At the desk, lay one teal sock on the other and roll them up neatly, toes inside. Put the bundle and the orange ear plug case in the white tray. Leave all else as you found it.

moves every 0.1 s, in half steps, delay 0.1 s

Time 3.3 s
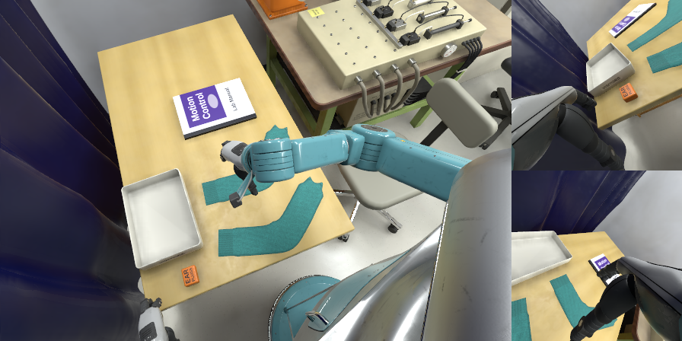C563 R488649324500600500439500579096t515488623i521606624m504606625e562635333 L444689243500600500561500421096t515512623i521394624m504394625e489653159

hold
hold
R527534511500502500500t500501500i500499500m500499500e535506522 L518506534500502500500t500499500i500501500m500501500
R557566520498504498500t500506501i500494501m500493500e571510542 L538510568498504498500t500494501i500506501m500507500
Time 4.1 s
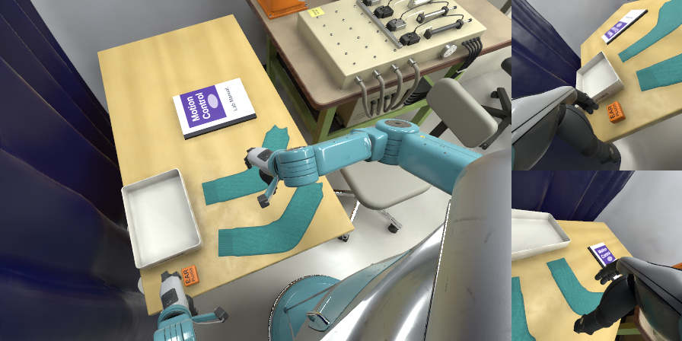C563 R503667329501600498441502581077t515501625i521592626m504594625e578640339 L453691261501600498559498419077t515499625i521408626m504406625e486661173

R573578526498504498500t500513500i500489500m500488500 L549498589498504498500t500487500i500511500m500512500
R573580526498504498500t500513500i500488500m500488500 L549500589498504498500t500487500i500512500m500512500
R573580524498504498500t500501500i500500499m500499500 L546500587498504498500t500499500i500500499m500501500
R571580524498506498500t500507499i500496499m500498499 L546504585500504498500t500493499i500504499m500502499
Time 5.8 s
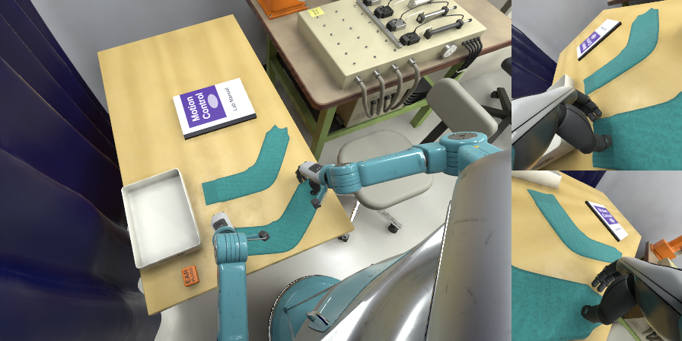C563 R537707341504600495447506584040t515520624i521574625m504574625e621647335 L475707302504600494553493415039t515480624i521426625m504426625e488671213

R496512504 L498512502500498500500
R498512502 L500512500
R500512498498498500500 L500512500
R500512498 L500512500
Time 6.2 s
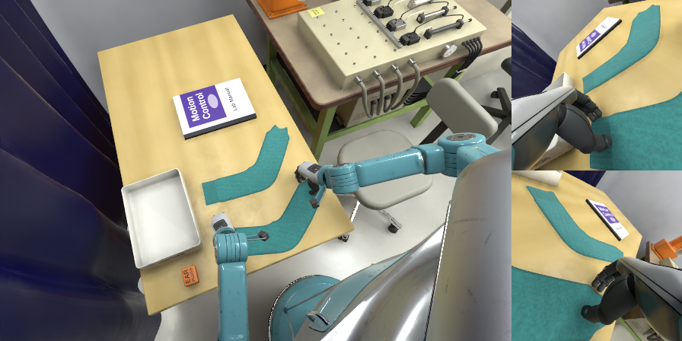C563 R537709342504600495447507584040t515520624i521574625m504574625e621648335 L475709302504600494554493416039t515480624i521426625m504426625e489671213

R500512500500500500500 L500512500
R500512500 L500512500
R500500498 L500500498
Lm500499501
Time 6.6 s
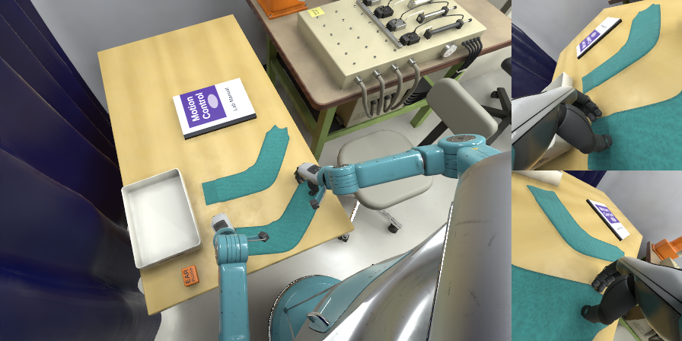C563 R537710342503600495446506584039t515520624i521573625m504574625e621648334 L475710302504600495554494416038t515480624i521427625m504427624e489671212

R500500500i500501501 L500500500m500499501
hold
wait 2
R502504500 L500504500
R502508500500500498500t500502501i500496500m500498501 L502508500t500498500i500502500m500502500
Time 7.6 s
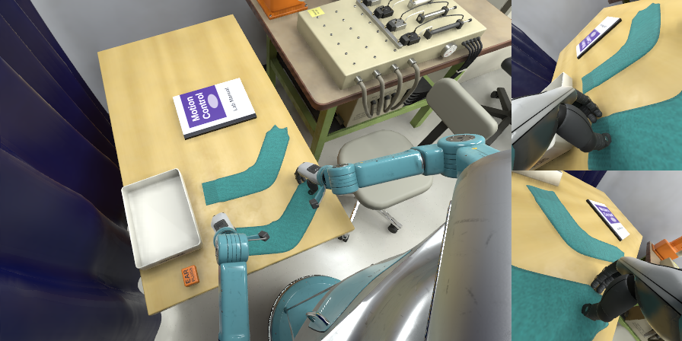C563 R536710342503600495446506584033t515523625i521571626m504570626e620648334 L475710303503600494554494416033t515477624i521428625m504430625e489671213

Ri500492499m500494500 Lt500497500m500504500
Rt500505500i500491499m500494500 Lt500497500i500505500m500504501
Rt500505500i500491499m500494500 Lt500497501i500505500m500504501
Rt500505500m500494500 Lt500497500i500506500m500504500
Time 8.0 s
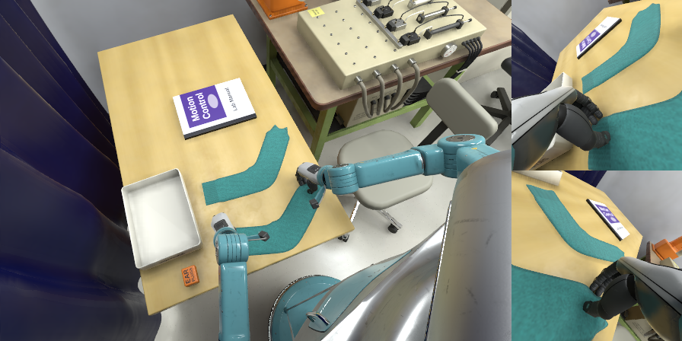C563 R537710342503600495446506584020t516528625i521563626m504563626e621649334 L475710303503600495554494416025t515473624i521431626m504435625e489671213

Rt500505500i500494500m500494500 Lt500496500i500506500m500505500
Rt499505500i500494500m500494500 Lt500495500i500506500m500505500
Rt499506500i500494500m500494500 Li500507500m500504500
Rt500506499i500493499m500494499 Lt500496500i500507499m500505500
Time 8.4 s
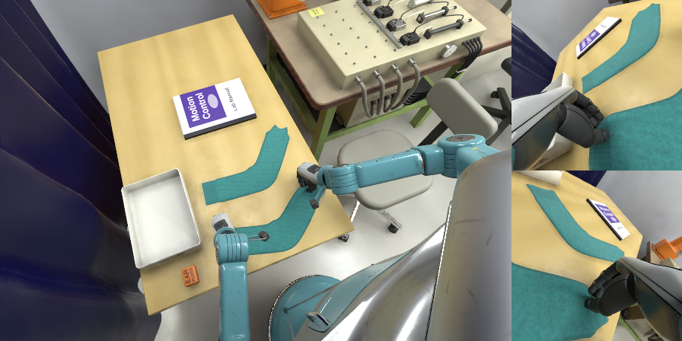C563 R537710342504600495446506584008t515534625i521556626m504556626e621648334 L475710303503600495554494416015t515469625i521437626m504441625e489671213

Rt500506499i500493499m500494499 Lt500495500i500507499m500505500
Rt500507500i500494499m500494500 Lt500495499i500507499m500505500
Rt500502499i499498499m500499499 Lt500495500i500505500m500504500
Rt500508498i499494498m500497499 Lt500495500i500504500m500504500
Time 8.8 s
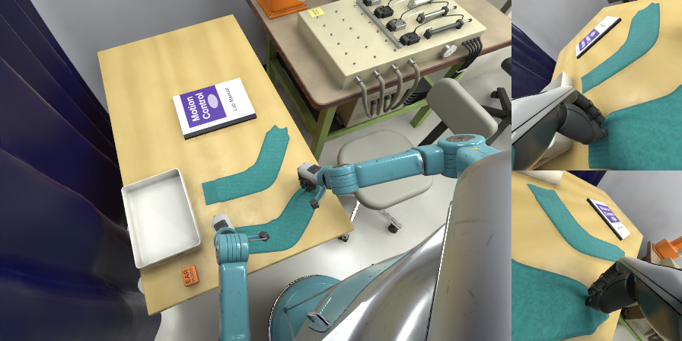C563 R537710342504600494446507584000t515536626i522552626m504550626e620648334 L475710302504600494554493416003t516464624i521445625m504447625e489671213

Rt501514496i499491497m500494498 Li500505500m500504500
Rt501516495i499491496m500493497 Lt500494500i500505500m500504501
Lt500492499i500506499m500504500
Rm501494497 L500506498t500493499i500503499m500501500
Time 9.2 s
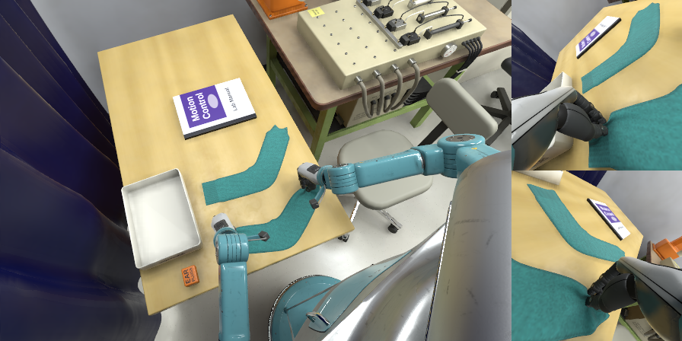C563 R537710342504600494446507584000t515536625i522550626m503550626e620648334 L475710302504600494554493416000t515463625i521448626m504450626e489671213

Lt500490497i499507498m500503499
Lt501485495i499509497m500504498
Lt501483494i499510496m500505497
R502502498 L502502496
R505480493504500504500 L503480492502500502500
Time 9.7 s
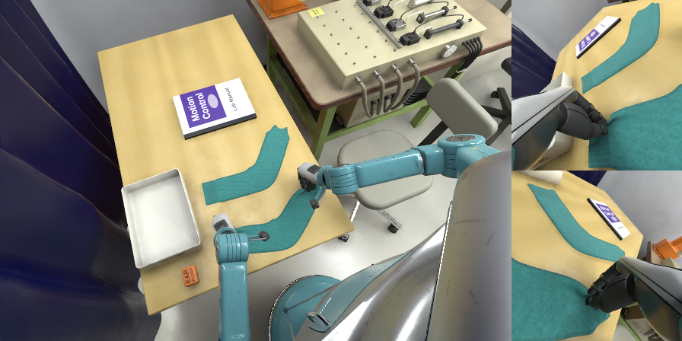C563 R537710342504600494446507584000t515537625i521551626m504550626e620648334 L475710302504600494554493416000t516462626i522449626m504451626e489671213

R509452487509500507500 L507452487504500504500
R508430485509500505500 L509430487
R509420489504500502500 L511420487502500500500
R507410493e505470524 L513410488e476492519
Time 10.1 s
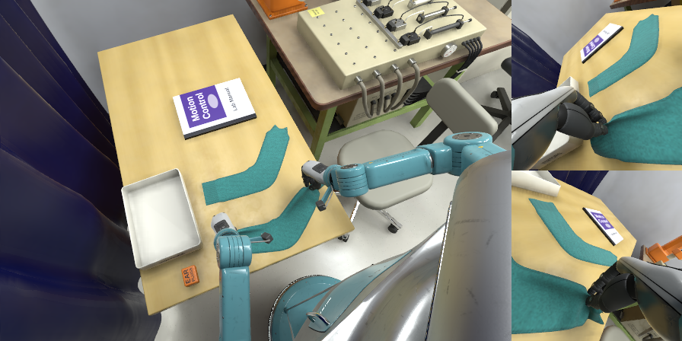C563 R538702340501600499446502584000t515537625i521551626m504550626e623647335 L476702300502600496554495416000t516461626i522448626m504451625e489671211

R511404495498498498500 L517404490498498498500e464486534
R510400497496496496500 L519400490494496497500e468484552
R510406499493494495500 L517406492494496497500e463478561
R506440499 L511438495e469482542
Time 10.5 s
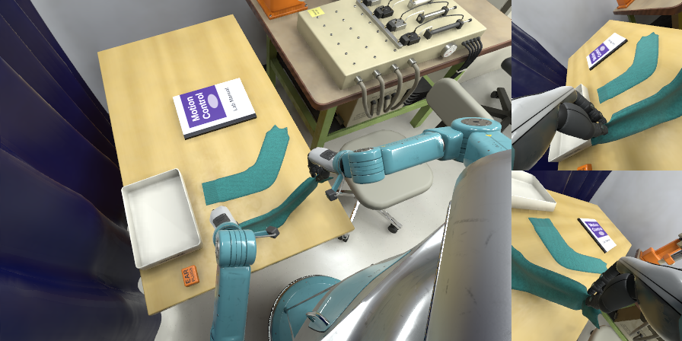C563 R541679338502600497445503583000t515537625i521551626m504549626e624640340 L480679297504600495555494417000t516461626i522448626m504451625e484669217

R502478500 L504476498498498498500e484490520
R500498500498500498500
hold
L500502502498500500500
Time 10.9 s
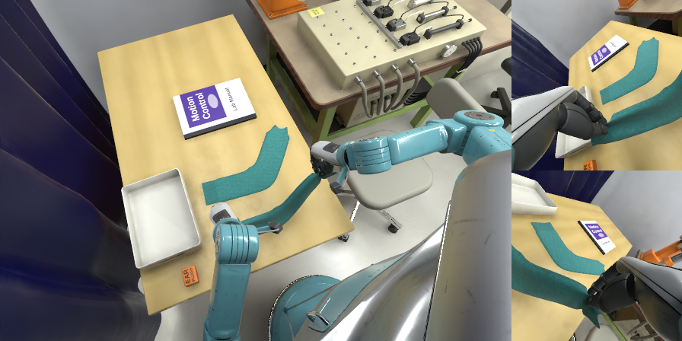C563 R541674338503600495444506582000t515537625i521551626m504549626e623637342 L481674297504600494556492418000t516461626i522448626m504451625e480667222

hold
hold
hold
hold
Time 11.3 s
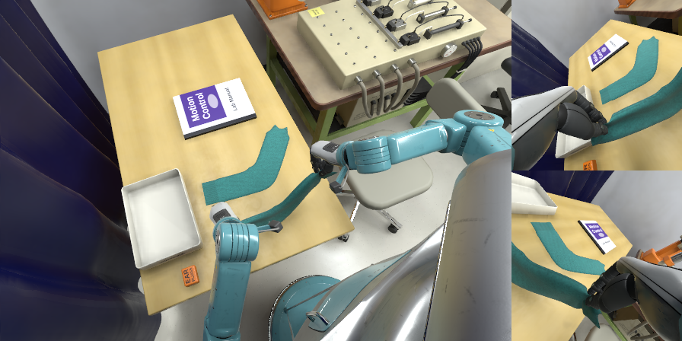C563 R541674338504600495444506582000t515537625i521551626m504549626e623637342 L481674297504600493556492418000t516461626i522448626m504451625e480667223

hold
hold
hold
hold
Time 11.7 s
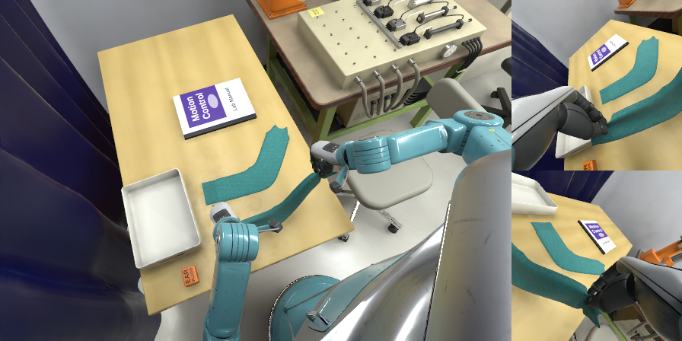C563 R541674338504600495444506582000t515537625i521551626m504549626e623637342 L481674297504600493556492418000t516461626i522448626m504451625e480667223

hold
R488498538500494500500 L501498528500494500500e487488524
R479498577500488500500 L503498556500488500500e474474549
R475498600498486498500 L502498570500486498500e469464562
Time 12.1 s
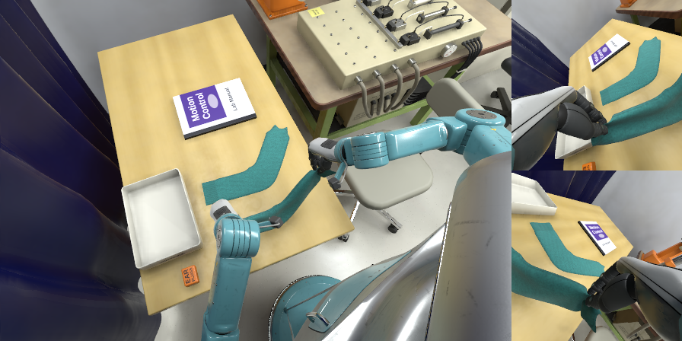C563 R540674343504600496441506581000t515537625i521551626m504549626e623636343 L481674301504600493558492419000t516461626i522448626m504451625e479666225

R473498598498484498500 L500498570498484498500e473462562
R471498596496484498500 L498498569498484498500e475458563
R470500592494486497500 L496500567498486496500e479456561
R473510578489490491500 L493512559493490491500e482458550
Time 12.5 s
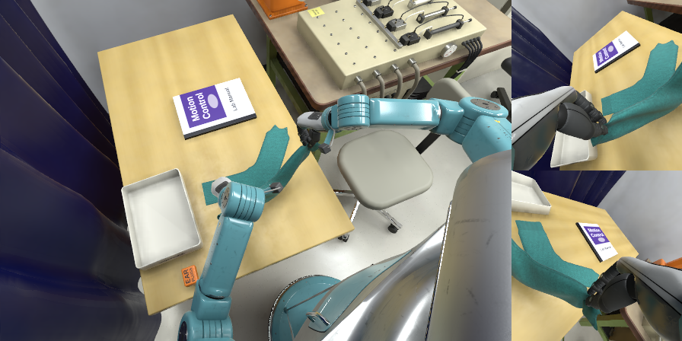C563 R534674363507600493433510574000t515537625i521551626m504549626e621631346 L481674315506599492567489427000t516461626i522448626m504451625e473658238

R475524559486494487500 L487524548488494487500e485462540
R476542539491498489500 L482538534491498489500e480470522
R477552529495500495500 L479550527495500495500e477478509
R473554527 L471554528e484486504
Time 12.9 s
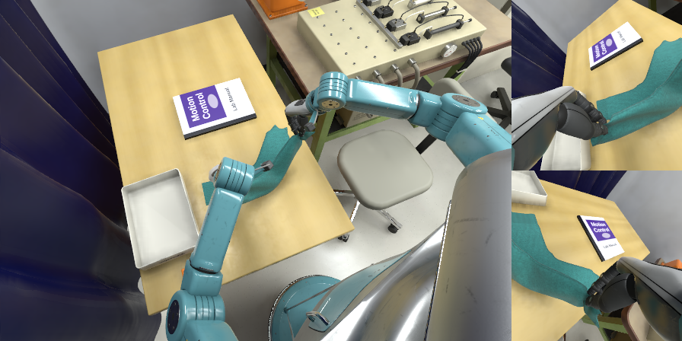C563 R529680375515598485431521570000t515537625i521551626m504549626e611631348 L478680324514598485569479430000t516461626i522448626m504451625e469650247

R469552532 L465552532
R466550536 L464550536
R464548538 L464550536
R466548536504500502500 L466546534
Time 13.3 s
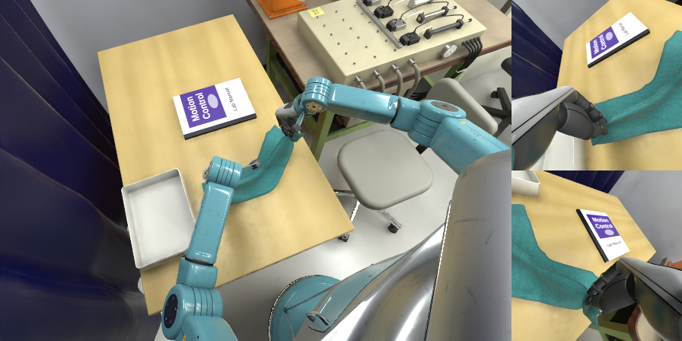C563 R522691381515598484432522570000t515537625i521551626m504549626e602634347 L471691331514598484569479431000t516461626i522448626m504451625e468647249

R467546532506500503500 L467544532504500504500
R469544530509500507500 L471542532511500507500
R469542530511500511500 L471542532513500511500
R473538527514500513500 L473540529514500513500
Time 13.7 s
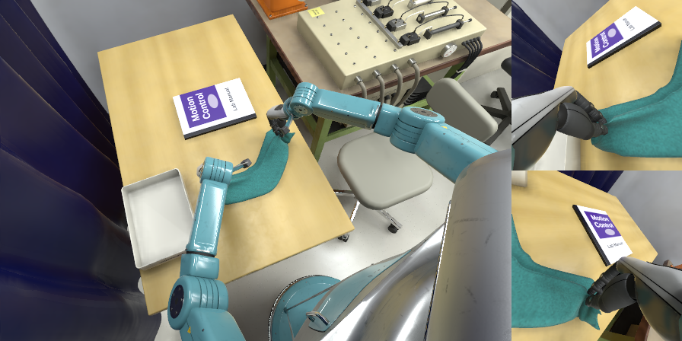C563 R515700388512599488431517570000t515537625i521551626m504549626e591636345 L464700338512599488569484430000t516461626i522448626m504451625e471646253

R475536525514500513500 L477536527514502515500
R478532523514500513500 L478532523514500515500
R482526520514500513500i499490496 L482528518512500513500t500485495i498510496m501504498
R489516511t500510497i500495498m500500498 L489516511509500507500t500490496i499505498m501500499
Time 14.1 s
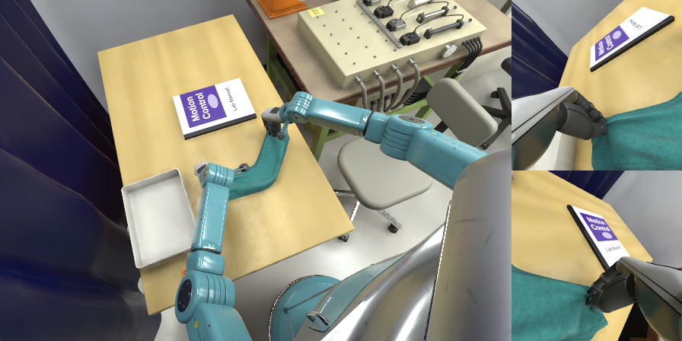C563 R510708394503600497430504571000t515537625i521551626m504549626e585639342 L459708344502600497570496429000t516461626i522448626m504451625e474646255

Rt500501498i500504499m500507499 Lt500500498i499494500m500492500
R498500500t500495499i500511500m500514500 L500500500t500507499i500488501m500489500
Rt500493500i499513501m500512500 Lt500508499i500489499m500488500
Rt500493500i500509500
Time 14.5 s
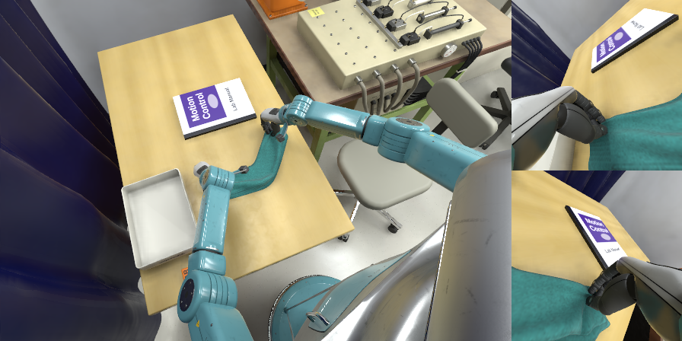C563 R509709395501600500430501571008t515536624i521558625m504559625e584640341 L458709345500600500570500429007t516464624i521441626m504442625e475647255

Ri500503500m500502500 Li500498499
Rt500499500i500499499 Lm500499500
R500498500t500498500i500501500m500502500 L500496500t500504500i500497500m500497500
R496482504t500493501i500506500m500507500 L496482504t500507500i500493500m500493500
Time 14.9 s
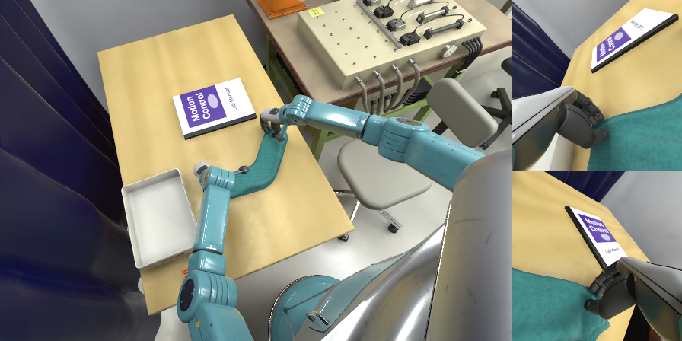C563 R508709395501600500430501571018t515531624i521563625m504563625e584640341 L458709345500600500570500429017t516469624i521437625m504437625e475647255

R493462509t500493500i500507500 L491462509
R491440509 L491442509
R493428507 L495430505
R500418502 L498418500e472480499
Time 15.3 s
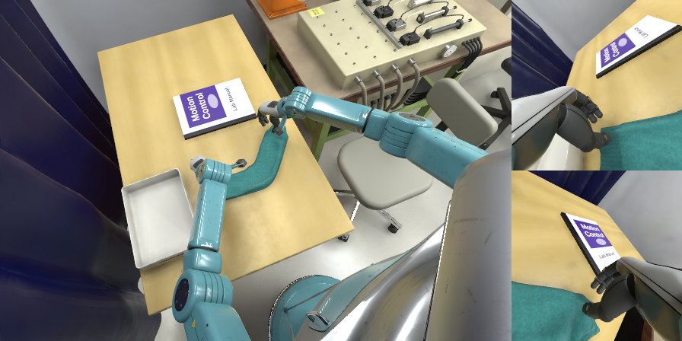C563 R507700396501600500430501571031t515524624i521570625m504570625e585638342 L457700346500600500570500429030t515475624i521430625m504430625e473645256

R505420495 L504420496e471480497
R505448495 L504448496
hold
L500500500
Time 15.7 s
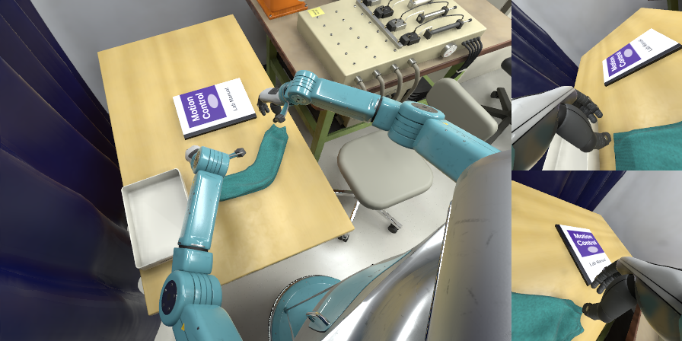C563 R508686396501600500430500571032t515524624i521570625m504570625e589634346 L457687346500600500570500429031t515476624i521430625m504430625e468642255

hold
hold
R513490458e541504503
R528480416500498502500 L500500500
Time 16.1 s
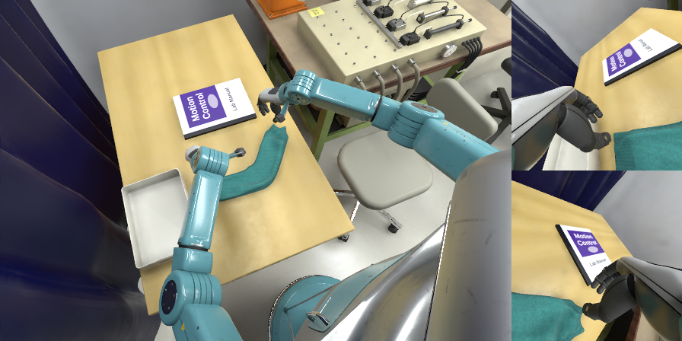C563 R508686395501600500430501571032t515524624i521570625m504570625e589633346 L457687346500600500570500429031t515476624i521430625m504430625e468642255

R538476395
R536474395500498500500
R534476395
R534476395498498498500
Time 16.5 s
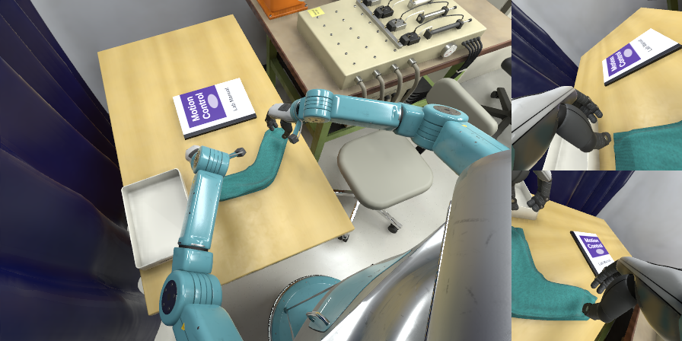C563 R514682377500600501429499570032t515524624i521570625m504570625e604636346 L457687346500600500570500429031t515476624i521430625m504430625e468642255

R534476395498496498500
R534476395e532500494
R536476397e526500495
R536476395498498500500
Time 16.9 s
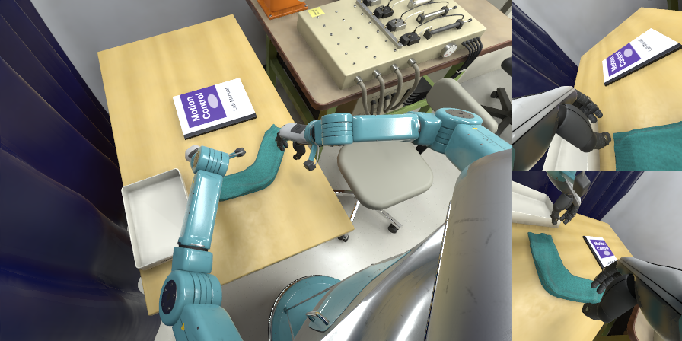C563 R522676352500600501428500569032t515524624i521570625m504570625e612638344 L457687346500600500570500429031t515476624i521430625m504430625e468641255

R534478395
R531478404500498498500
R521486437500498498500
hold
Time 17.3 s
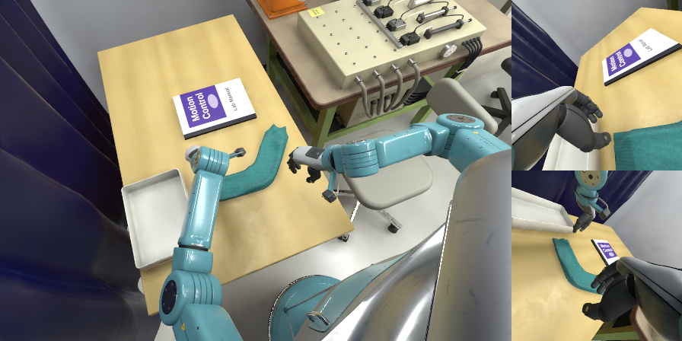C563 R530671332500600501427499568032t515524624i521570625m504570625e614640342 L457687346500600500570500429031t515476624i521430625m504430625e468641255

hold
hold
hold
B500500498
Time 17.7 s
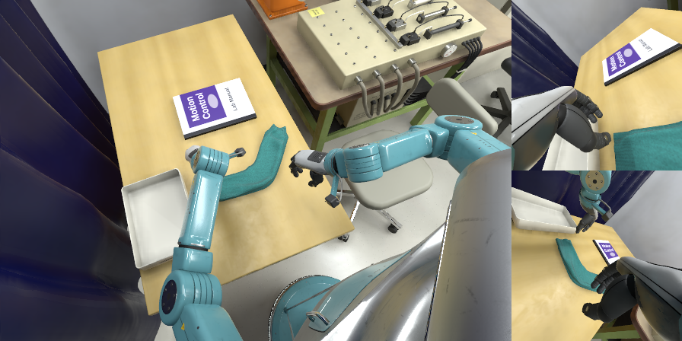C563 R530671331500600500426500568032t515524624i521570625m504570625e614641342 L457687346500600500570500429031t515476624i521430625m504430625e468641255

B499501491
R500500500 B498503482
B496505472
B495506463
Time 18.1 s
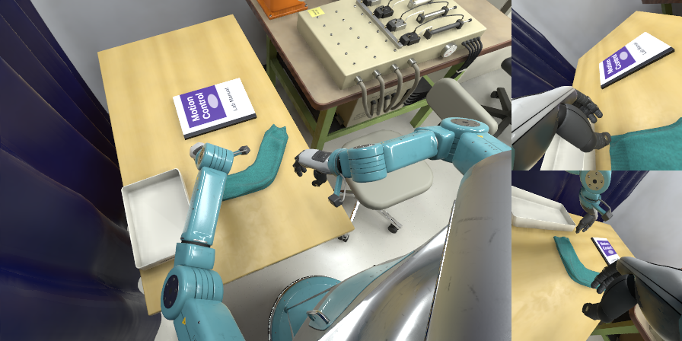C563 R533671331500600500429500570032t515524624i521570625m504570625e617641340 L461687349500600500568500426031t515476624i521430625m504430625e468641257

B495507454
B494508447
R500500500 B493509440
B492510434
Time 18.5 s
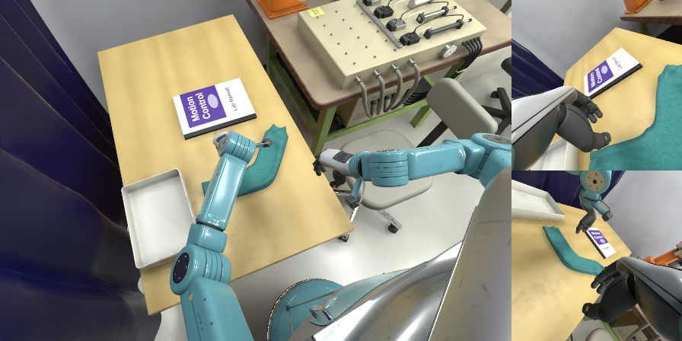C563 R547671331500600500440500580032t515524624i521570625m504570625e630641329 L478687359500600500556500417031t515476624i521430625m504430625e472641266

B492511428
B492512424
B491513422
B491513420
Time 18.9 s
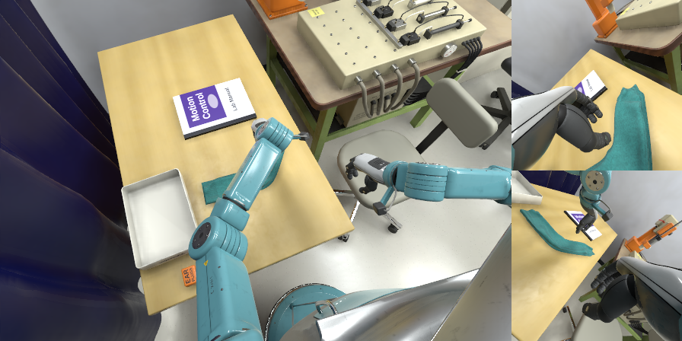C563 R568671327500600500459500591032t515524624i521570625m504570625e647641307 L506687369500600500537500407031t515476624i521430625m504430625e479641279

B491513419
B491512420
B491512422
B492512425
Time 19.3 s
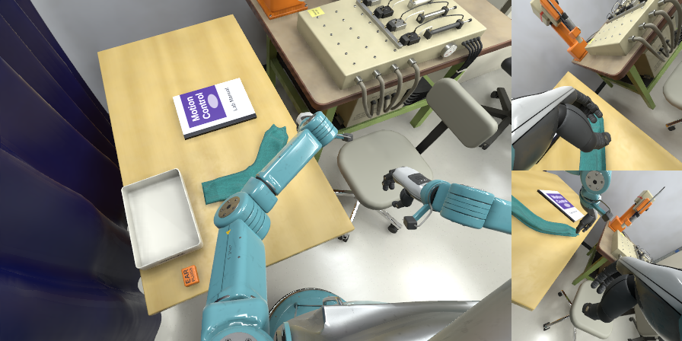C563 R588671317500600500482500598032t515524624i521570625m504570625e661641278 L539687373500600500513500401031t515476624i521430625m504430625e491641292

B492511429
B493510434
B493509441
B494508448
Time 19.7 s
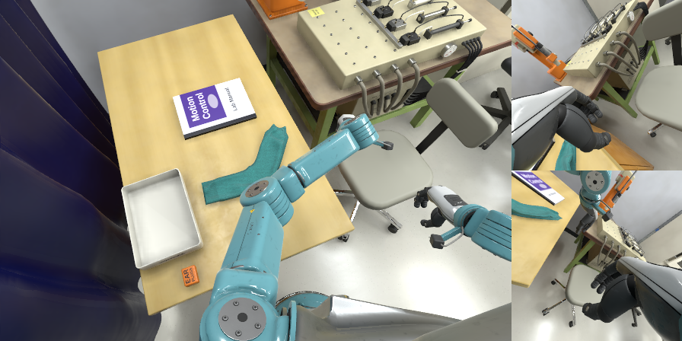C563 R604671304500600500503500600032t515524624i521570625m504570625e666641251 L567687370500600500492500400031t515476624i521430625m504430625e504641301

B495507455
B496506464
B496504473
B498502482
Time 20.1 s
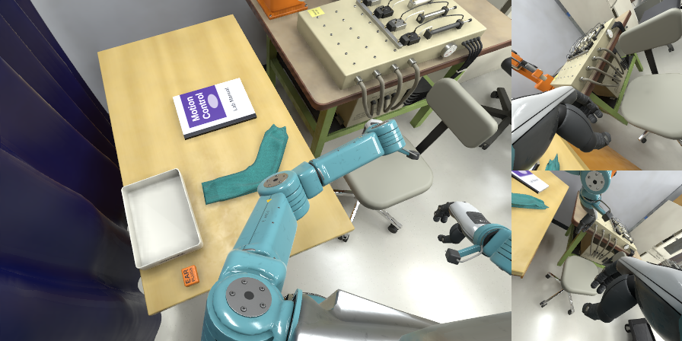C563 R611671296500600500516500599032t515524624i521570625m504570625e667641233 L584687365500600500479500402031t515476624i521430625m504430625e513641305

hold
hold
hold
hold
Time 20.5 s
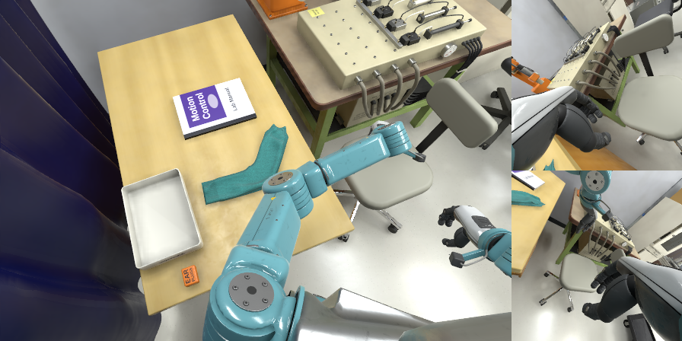C563 R613671294500600500518500598032t515524624i521570625m504570625e667641229 L586687364500600500477500403031t515476624i521430625m504430625e515641306

hold
hold
hold
R500506500e491520495 L500498500
R500514500e479550488 Le497512506
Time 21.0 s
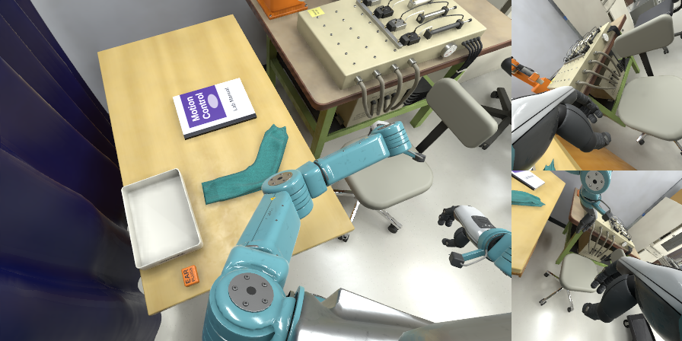C563 R613671294500600500518500598032t515524624i521570625m504570625e667641229 L586687364500600500477500403031t515476624i521430625m504430625e515641306

R500526500e470570487 L500498500e495520511
R500530500e469574490 Le495526513
R500530500e469572492 Le498526514
R500526500e469566492 L500500500e499524512
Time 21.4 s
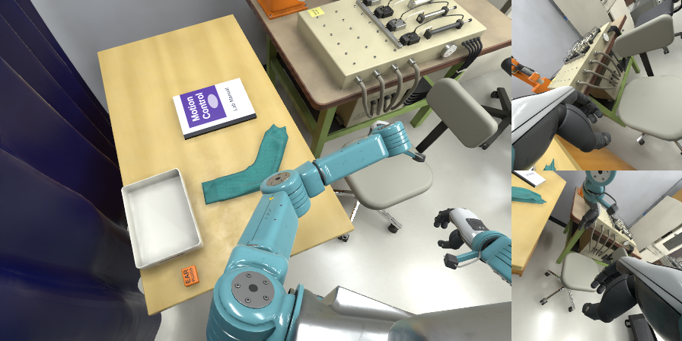C563 R613676294500600500518500598032t515524624i521570625m504570625e662653226 L586687364500600500477500403031t515476624i521430625m504430625e515645308

R500518500e467554492 L500502500e499516508
R500506500e471536491
R500500498e481516494
hold
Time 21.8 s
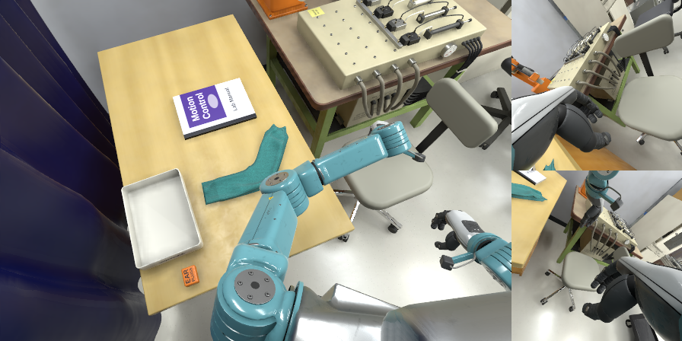C563 R613679294500600500518500598032t515524624i521570625m504570625e655664225 L586687364500600500477500403031t515476624i521430625m504430625e514649310

hold
L494502503t500502500i500499500m500499500
L462506521498502500500t500506500i500495500m500494500
L424512539496502500500i500495500
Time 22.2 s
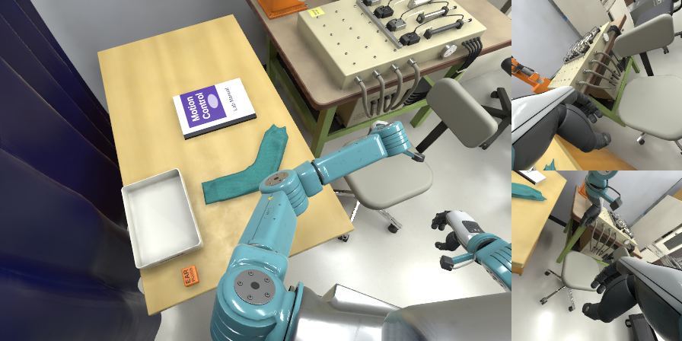C563 R613679294500600500518500598032t515524624i521570625m504570625e654665224 L585687364500600500477500403032t515477624i521429625m504429625e514649310

L403512550496502500500
L401508550494502503500m500499500
L403502550494502503500
L401500550496502500500t500501501
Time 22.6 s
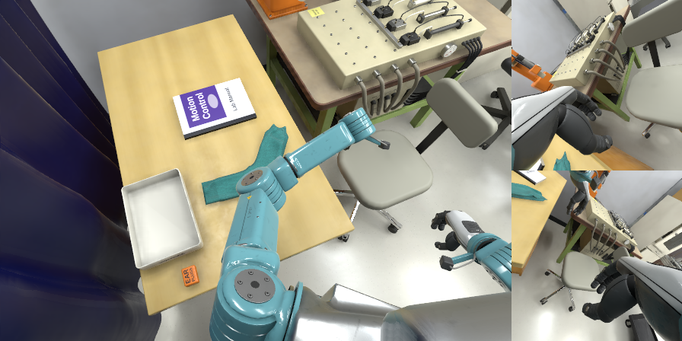C563 R613679294500600500518500598032t515524624i521570625m504570625e655665224 L566689374499600496475496403042t515481624i521425625m504424625e501649312

L401500550496502500500
L401502550494502503500e445478510
L403500552494502503500
L403502552496502500500
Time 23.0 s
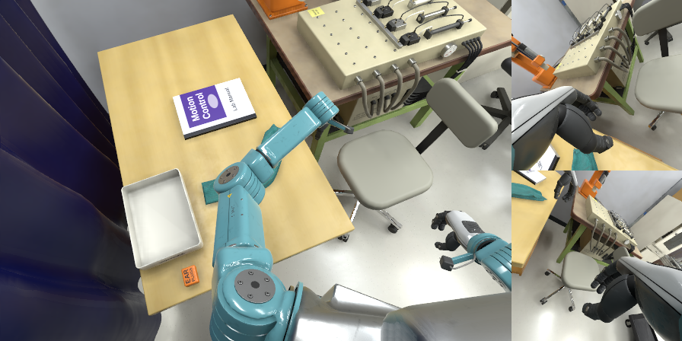C563 R613680294500600500518500598032t515524624i521570625m504570625e655665224 L545689384498600493474492404043t515482625i521425625m504424625e489646313

L405510549496502500500
L405524547496502502500
L411540545496502502500
L422548539496502500500
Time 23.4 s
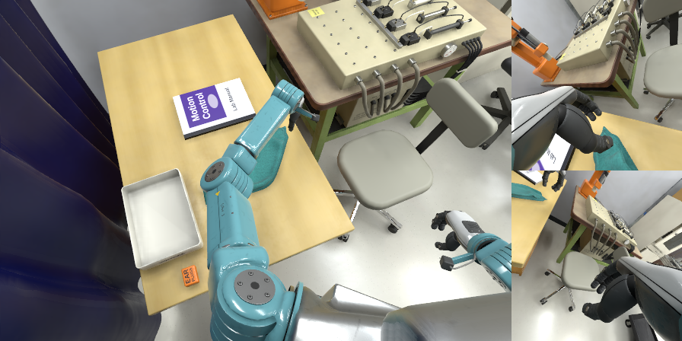C563 R613679294500600500518500598032t515524624i521570625m504570625e655665224 L525692394497599489472489405043t515482625i521425625m504424625e482642314

L453534526
L483514510
hold
hold
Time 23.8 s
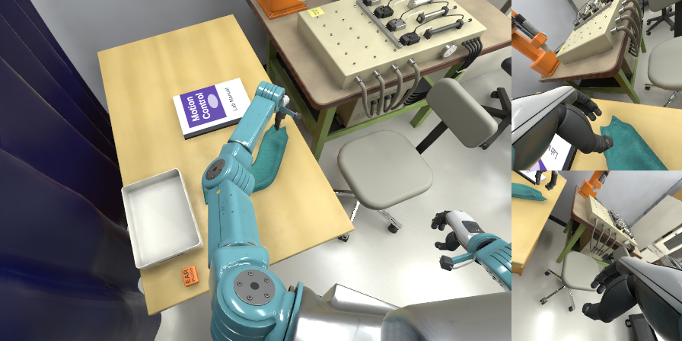C563 R613679294500600500518500598032t515524624i521570625m504570625e655665224 L516698398497599488472487405043t515482625i521425625m504424625e483641315

hold
L498522502
L498542502500502500500
L498552504
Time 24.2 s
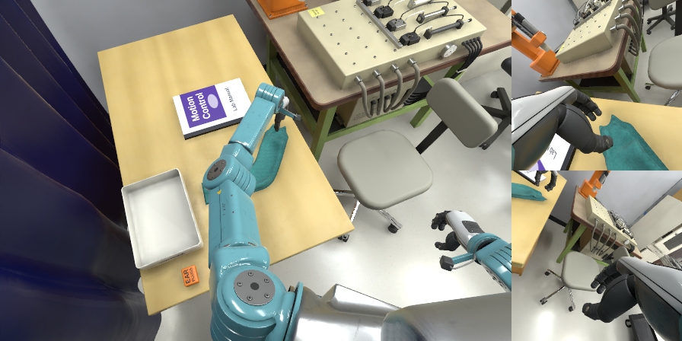C563 R613679294500600500518500598032t515524624i521570625m504570625e655665224 L516701399497599488472487405043t515482625i521425625m504424625e483641315

L498550504
L498538502
L500524500
hold
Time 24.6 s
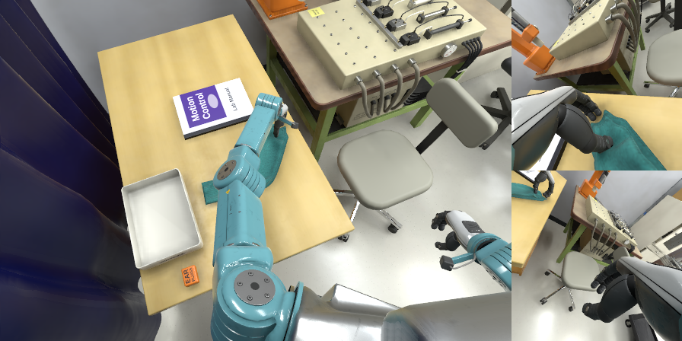C563 R613679294500600500518500598032t515524624i521570625m504570625e655665224 L516710399497599488471488405042t515482625i521425625m504424625e489643315

hold
Li500498501
Lt500494500i500504501m500504501
Lm500504500
Lt500494500i500505500m500505500
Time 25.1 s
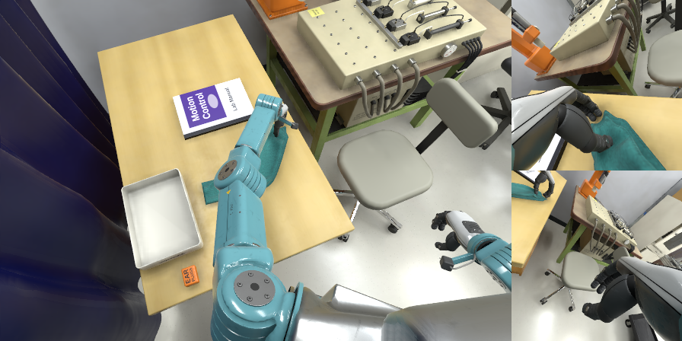C563 R613679294500600500518500598032t515524624i521570625m504570625e655665224 L516710400497599489471489405038t515480625i521427626m504426626e489643315

Lt500494500i500507500m500506500
Li500507499
Lt500495500i500507500m500505500
Lt500494500i500507500m500506500
